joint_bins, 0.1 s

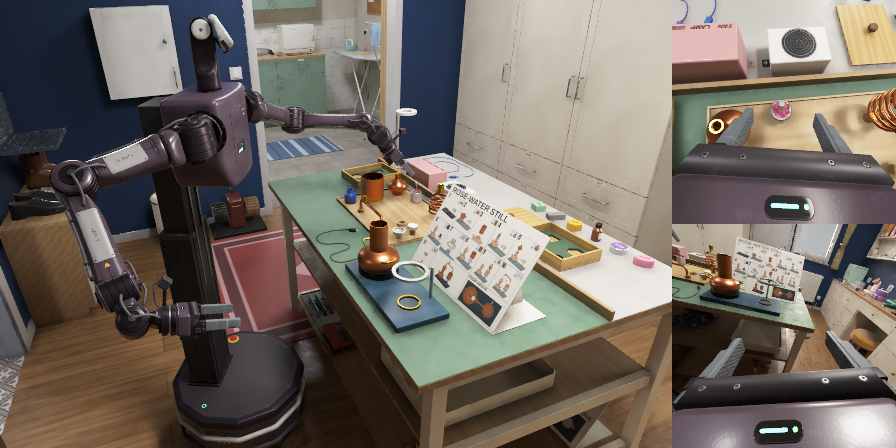R joints 97 140 -136 92 -3 66 -152, 227 -540 964, 90 40 -18, 44 -84 32, 110. L joints 42 56 -37 67 -44 -30 -96, 671 498 941, 61 18 -77, 29 -96 0, 80. Torso joints 782. Base. Camera 576 -1394 1634, -10 89 -45, 99 10 -3

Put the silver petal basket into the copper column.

128 128 128 128 128 128 128 255 129 126 127 123 130 130 125 186 128 128 128 128
